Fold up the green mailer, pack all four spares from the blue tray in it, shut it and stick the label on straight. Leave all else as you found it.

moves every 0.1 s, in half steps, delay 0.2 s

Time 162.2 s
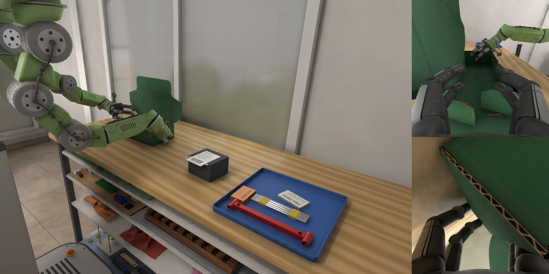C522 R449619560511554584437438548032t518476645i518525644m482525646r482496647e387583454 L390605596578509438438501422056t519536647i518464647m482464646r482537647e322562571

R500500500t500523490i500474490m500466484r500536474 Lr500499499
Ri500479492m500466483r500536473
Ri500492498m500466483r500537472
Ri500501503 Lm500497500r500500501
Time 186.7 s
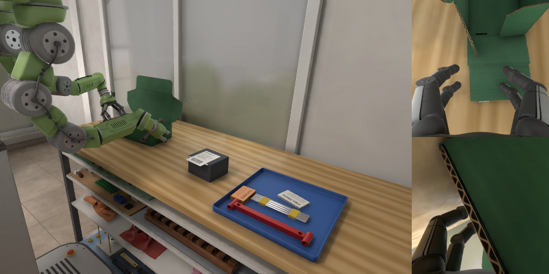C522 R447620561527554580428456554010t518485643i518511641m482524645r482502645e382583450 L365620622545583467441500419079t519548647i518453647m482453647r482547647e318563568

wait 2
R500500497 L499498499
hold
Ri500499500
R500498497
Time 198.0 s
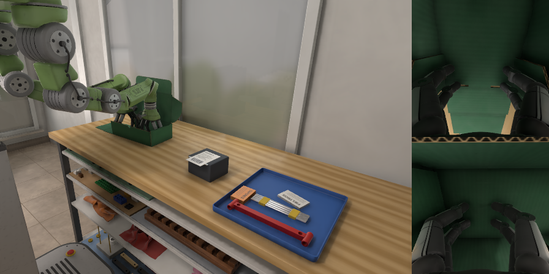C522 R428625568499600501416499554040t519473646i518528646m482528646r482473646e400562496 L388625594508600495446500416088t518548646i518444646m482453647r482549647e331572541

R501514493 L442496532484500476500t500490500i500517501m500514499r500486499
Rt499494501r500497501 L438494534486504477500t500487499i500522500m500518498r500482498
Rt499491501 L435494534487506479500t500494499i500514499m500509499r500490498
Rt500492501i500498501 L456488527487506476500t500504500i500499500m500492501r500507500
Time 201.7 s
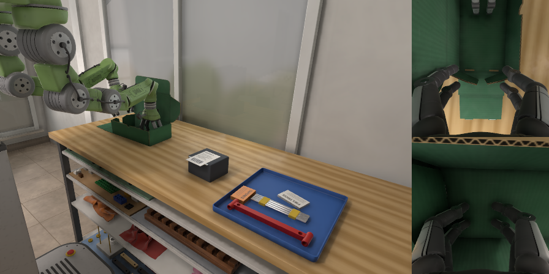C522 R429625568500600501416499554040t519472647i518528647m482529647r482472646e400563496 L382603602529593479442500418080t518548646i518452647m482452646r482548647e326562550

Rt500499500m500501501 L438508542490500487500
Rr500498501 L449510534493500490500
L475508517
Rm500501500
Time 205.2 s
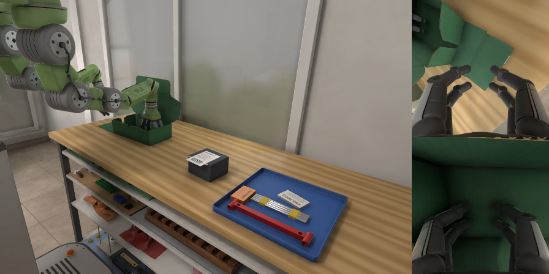C522 R429625570500600501416499554042t518472646i518530646m482528646r482472646e401562498 L355611624539587472413545519035t518525647i518475647m482475646r482525647e315565567

L499508501514532492500
R503516497i500499501r500499501 L497524503514528492500
R504516499 L497538503513524493500
L499532501507514496500
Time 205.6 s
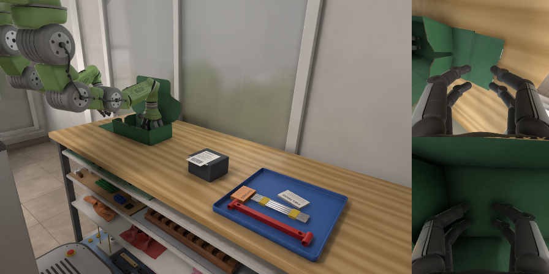C522 R430625570499600501416499554041t519472647i518529647m482528646r482472647e401561498 L354613624538588472421547540035t518525647i518475647m482475646r482525647e315566567

Rt500499500i500499500 L501512501
hold
L501500496501500501500
Ri500498500
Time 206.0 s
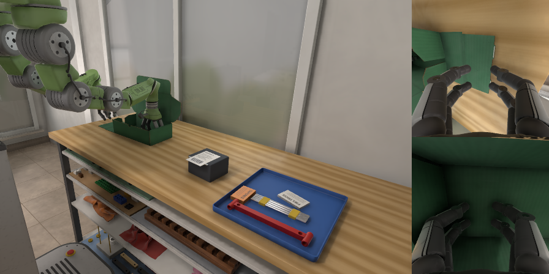C522 R430625571499600501416499554041t519472647i518529647m482528646r482472647e402561499 L354619625539588473428547551035t518525647i518475647m482475646r482525647e315568567

hold
hold
hold
Ri500497500 L501510496499502501500
Rt499498500 L501522493
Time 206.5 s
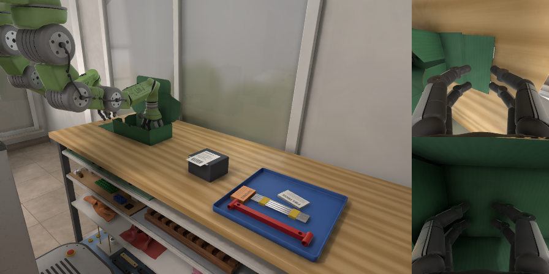C522 R430625571499600501416499554041t519472647i518529647m482528646r482472647e401561499 L354619625538588473428547551035t518525647i518475647m482475646r482525647e315569566

L503524494499502499500
L503520497
Rt500499500i500497500 L503512497
L507506493
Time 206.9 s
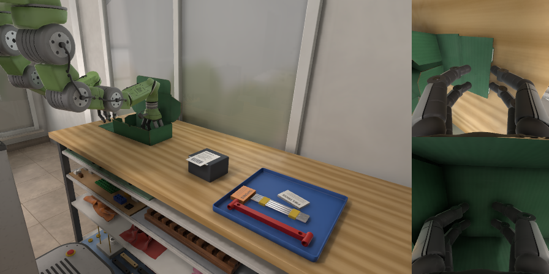C522 R430625571500600501416499554042t518472647i518529647m482528646r482472647e401561499 L354622624538588472429547552035t518525647i518475647m482475646r482525647e315570566

Ri500496500 L511504492
L514502489
L516502487
L514502489t500502501
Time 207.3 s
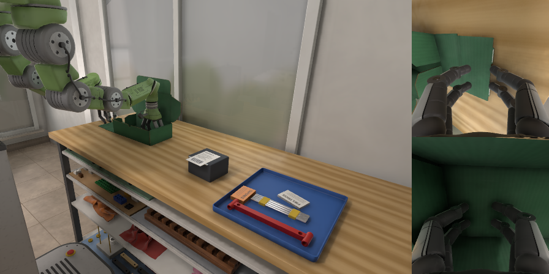C522 R430625571500600501416499554042t518471646i518529647m482528646r482472647e401561499 L354623624538588472429547552033t518524646i518475647m482475646r482525647e315570566

L513502490
Rt501500500 L513502490
Rt501501500 L510496493t500499500r500495499
L507490493r500494499
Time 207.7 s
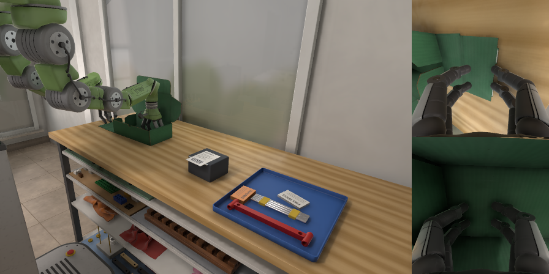C522 R430625571500600501416499554041t518471647i518528647m482528646r482471647e401562499 L356623623538589473428546552037t518527647i518475647m482475646r482529647e316571564

Rr500501501 L509478492t500498499r500492499
L511468492
L517462489t500497499r500490498
Ri500499500 L523460483i500501500m500501500r500493498
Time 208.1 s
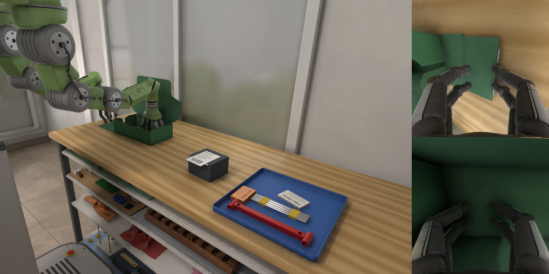C522 R430625571500600501416499554039t519472646i518527646m482528646r482471647e402562499 L357621622538588472428547552037t518528647i518475647m482475646r482531647e316570564

Rr500502501 L530462479t500494498i500507498m500506498r500490497
Rt499500500 L535464473t500493498i500509498m500509498r500488497
Ri500501500r500503501 L542470469
Ri500502500 L547480465t500494499r500489498
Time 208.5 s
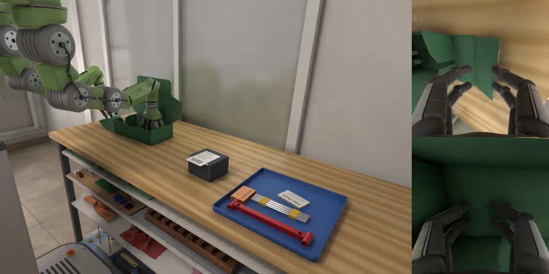C522 R431625571501600501416500554038t519472646i518525646m482528646r482470647e401562498 L360611620537589473428546552032t518526646i518478646m482478645r482530646e318568562

Rr500505500 L551492461t500495499i500503499m500503499r500490498
Ri500503501 L551502461t500500501i500499500m500499500r500495500
Ri500503501 L548512463t500505503i500497501m500497501r500500502
Rr500505501 L538514470t500508503i500495501m500495501r500504502
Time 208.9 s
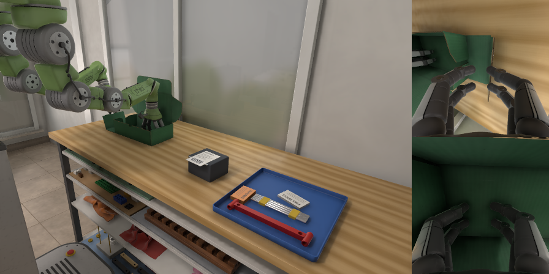C522 R431625571501600501416500554038t518472646i518526646m482528646r482470647e401562498 L367606614538589473428546552017t518516643i518484644m482484644r482520643e320567560

Rt501500501i500503501r500505501 L500508497t500509503i500495501m500495501r500506503
Rr500505501 L462498524t500510503i500496501m500496501
L439496541i500497501m500497501r500507503
Rt500499500 L435500545
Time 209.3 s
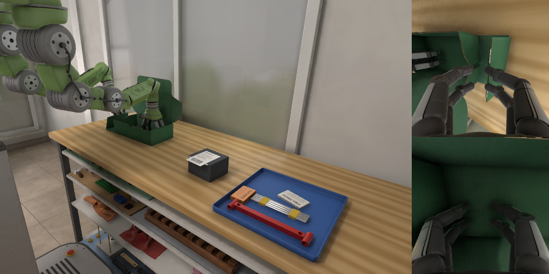C522 R431625570500600501416500554039t518473647i518528646m482528646r482472647e402562499 L373606611538588473429547552020t519515643i518479645m482479645r482517643e321567558

Rr500505500e501506499 L436504544i500498500m500498500e476474530
Ri500503501 L441502539t500503501i500497501m500497501r500503501
L462500524
Li500498500
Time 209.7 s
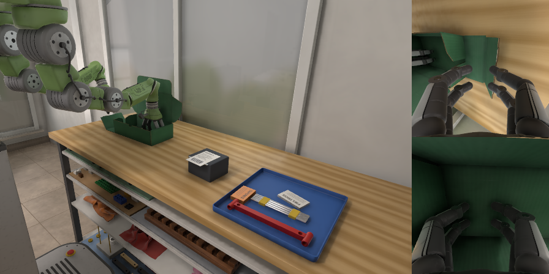C522 R431625571501600501416500554039t519472647i518527646m482528646r482471647e401562498 L361606619538588472429548552031t519524646i518477646m482477646r482523646e318564563

Lm500499500
Rr500506499
Ri500504501 L501502499
L503512500496500496500
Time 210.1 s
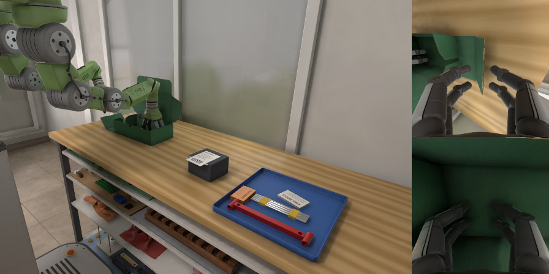C522 R431625571501600501416500554039t519472647i518527646m482528646r482471647e401562498 L356606622538588472429548552035t519526647i518475646m482475647r482525647e316562565

L504524499493500490500
L510530493
Rr500501500 L516528487
Rt499501500i500506501r500499500 L523528483503500503500
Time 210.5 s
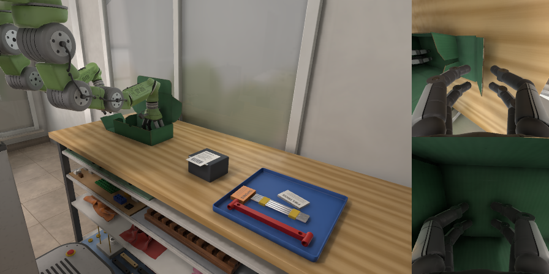C522 R431625571500600501416500554040t519471646i518527646m482528646r482476646e402562499 L357610622542585469431552550035t519526647i518474646m482475647r482525647e315563566

Rt499502500i500506502 L521526484
Rr500498501 L514516489503500503500
Ri500506502m500500501r500497501 L504504496
Ri500507502
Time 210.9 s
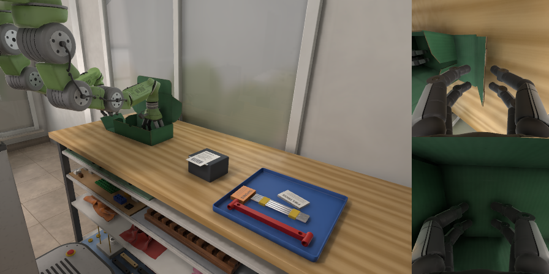C522 R431625571500600501416500554040t518471646i518527646m482528646r482476646e402561499 L361616619541586470430551551035t519526647i518474646m482475647r482525647e317567563

Rr500496501
Rr500495501
Rt500503500
Ri500507502r500495501 Lt500495500i500504500m500505500r500495500
Ri500508502r500495501
Rr500495501 Lt500495500i500504500m500505500r500494500
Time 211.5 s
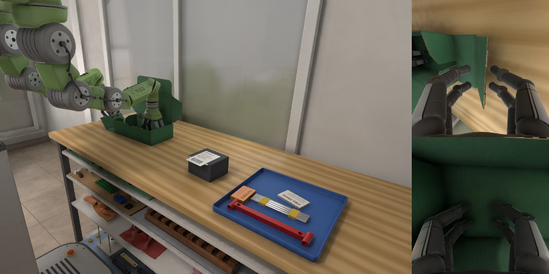C522 R431625571500600501416499554040t518471647i518527647m482528647r482474646e402562499 L361616619540587471430550551035t519525647i518474646m482475647r482525647e317567563

Rt500503500r500495501 Lt500495500i500504500m500505500r500494500
Lt500495500i500504500m500505500r500494500
Rr500495501 Lt500495500i500504500m500505500r500494500
Rt500503500 Lt500495500i500504500m500505500r500494500
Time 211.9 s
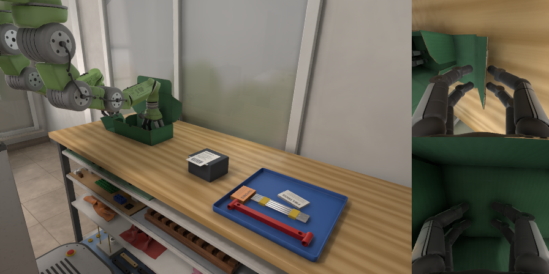C522 R431625571500600501416499554040t518471647i518527647m482528647r482473646e402562499 L361616619540587471430550551023t519518647i518480646m482481647r482518647e317567563

Lt500495500i500504500m500505500r500494500
Ri500508501 Lt500495500i500504501m500505500r500494500
Lt500495500i500504500m500505500r500494499
Rm500500499 Lt500495500i500505500m500505500r500494499
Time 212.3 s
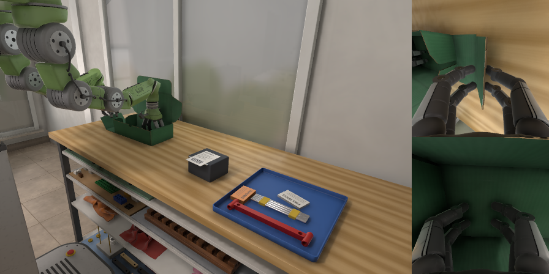C522 R431625571500600501415499553040t518472647i518528647m482528647r482472646e402561499 L361616619540587471430550551013t519513647i518484646m482486647r482512647e317567563

Rt500504499 Lt500495500i500506500m500506500r500495500
Rr500497501 Lt500496500i500505500m500501500r500499500
L501500499t500500499i500505500
Rt500501500 Lt500497499i500502499m500505498r500496499
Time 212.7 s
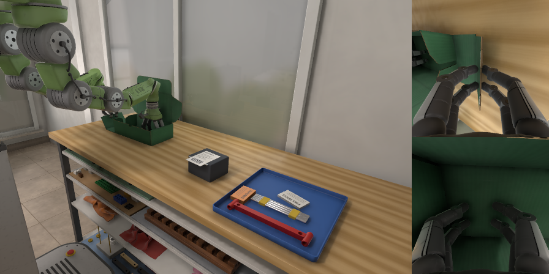C522 R431625571500600501415499553042t518472647i518529647m482528646r482471646e402561499 L361616619540587471430550551003t519507647i518489647m482491647r482507647e317567563

Rt500498501i500506502m500500501 Lt500492496i500509496m500512495r500489495
Rt500497501 Lt500487494i500515492m500519491r500481491
Rr500498502 Lt500485493i500520490m500522489r500478489
Rt500496501i500506502r500499502 Lr500479489
Lt500486493r500480489
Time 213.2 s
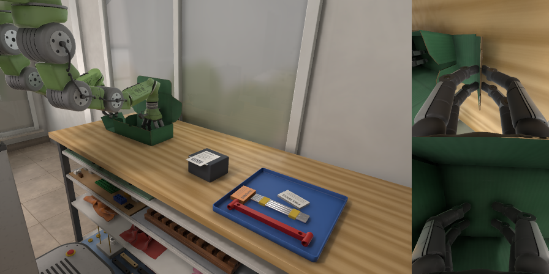C522 R431625571500600501416499554039t518474647i518529647m482528647r482471647e402562499 L361616619541587471430550551000t519505647i518492646m482492647r482505647e317567563

Rt500496500
Rr500499501
Ri500505501r500500501
Rt500501500
hold
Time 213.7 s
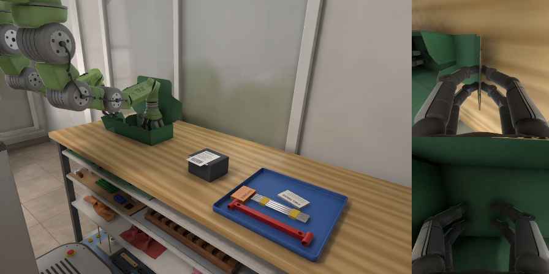C522 R431625571500600501416499554043t518471647i518529647m482528647r482471647e401562499 L361616619541587471430550551000t519505647i518492646m482492647r482505647e317567563

Rt500502500
Ri500504501
hold
Rr500500501
Rr500501500
hold
Ri500503501
hold
L510486493503500506500
L523464483508498514500
Rr500502501 L535448473514498520500
L542444469516500521500
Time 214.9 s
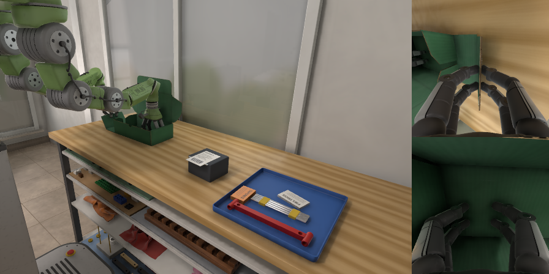C522 R431625571500600501416499554041t518472647i518529647m482528647r482471646e402562499 L362614619538588472429547552000t519505647i518492646m482492647r482505647e317567563

Ri500502502 L545446469517500520500
Ri500502501 L548450466521498518500
Rr500502500 L550458462524498516500
Rr500503500 L554464461524498513500i500521489m500523488r500482490
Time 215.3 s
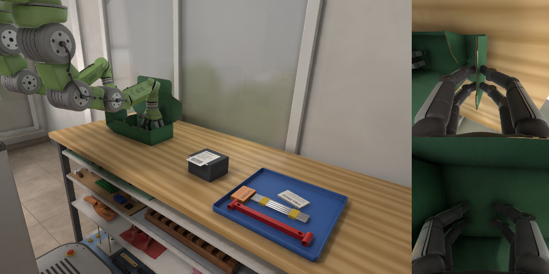C522 R431625571500600501416499554041t518472647i518529647m482528647r482471647e402562499 L370603613525596484423529556000t519505646i518491647m482491648r482505646e323565556

Ri500502501 L557472458521498510500
L558480456520498509500
L559488455521498507500t500489495r500483492
Rr500504501 L561496456520498506500
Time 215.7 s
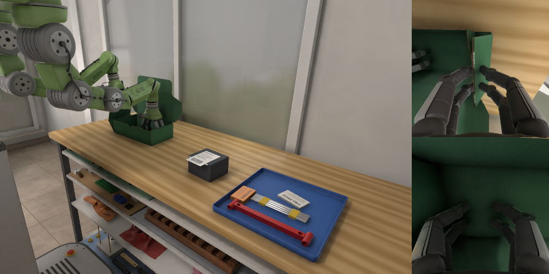C522 R431625571500600501416499554041t518472647i518529647m482528647r482471647e402562499 L380596605515599501420511559000t519504645i518490647m482489649r482504646e329565548

Ri500501501 Lm500526485r500484492
Rr500504500 L490506507494500492500
L455512534482500484500
L441518545476500482500t500491497m500528484r500486492
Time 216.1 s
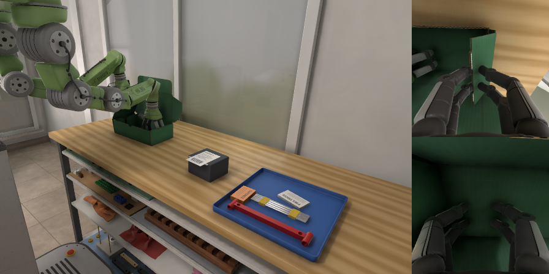C522 R431625571500600502416499554042t518472647i518530647m482528647r482472647e402562499 L388594599511599509419503559000t519503645i518489647m482488650r482503646e334565543

Ri500499501 L441522545476500482500
L445526541476502482500
Rr500504500 L458524531482502484500
L479514516490500490500i500523487r500485493
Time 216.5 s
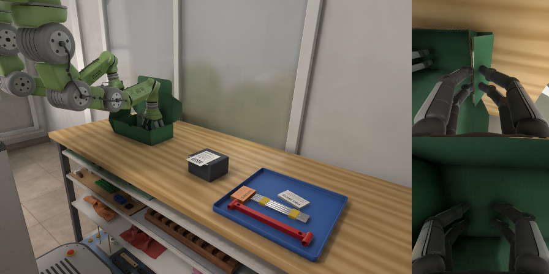C522 R431625571500600501416499554041t518472647i518529647m482528647r482471647e402562499 L378597607520598494421520557000t519504646i518490647m482489649r482503645e329564548

hold
Rr500505500
Ri500500501
Ri500499500 L500504500497500500500t500495498i500512495m500514494r500493497
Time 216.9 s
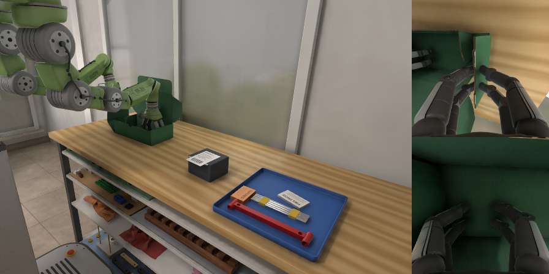C522 R431625571500600501416499554041t518472647i518528647m482528647r482471647e402562499 L374599610525596488422527557000t519504646i518490647m482490648r482503645e325563552

L499504501494500500500t500500501i500501500m500501500r500499500
L497502503492502500500t500501500i500499500m500499500r500501500
Ri500499500r500505500 L497500503492502500500t500502499i500499499m500499499r500502500
L497492503493502499500t500502499i500499499m500499499r500503500
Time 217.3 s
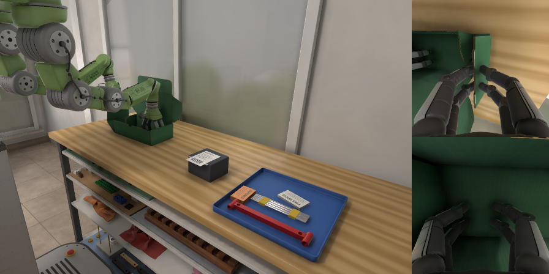C522 R431625571500600501416499554041t518472647i518529647m482528647r482471647e402562499 L373600610525596485422529556000t519505647i518489648m482488649r482504646e325563553

L497482503496500496500t500503500i500498499m500498499r500503500
L496476501496500496500t500509500i500492499m500493499r500510500
L496474501496500496500t500514501i500488500m500490499r500515501
Rr500506500 L499474501497500494500t500517501i500485500m500486499r500519501
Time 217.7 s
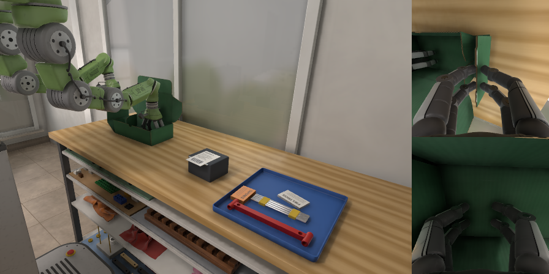C522 R431625571500600501416499554041t518472647i518529647m482528647r482471647e401562498 L373597611526595481423533555006t519508646i518486647m482487648r482507646e325560556

Ri500498500 L499474501497500494500t500518500i500483500m500484499r500519501
L479480513493500490500t500515500i500486500m500486500r500516501
Rm500500499 L450486535489500486500i500493500m500491500r500510500
L432502548486500480500
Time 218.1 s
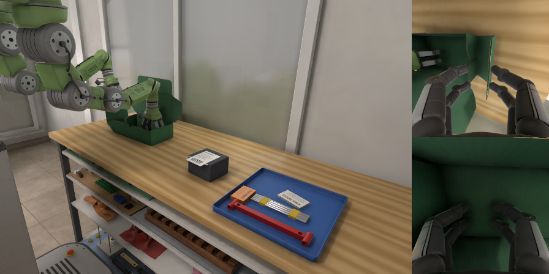C522 R431625571500600501416499554041t518472647i518529647m482528647r482472647e401562499 L371591612531592477425539554049t519532647i518467647m482469647r482530647e323555558

Rt500499500 L431518549484500476500
Ri500497500 L448540538482500473500
L469562523482500473500
L486580508482500473500
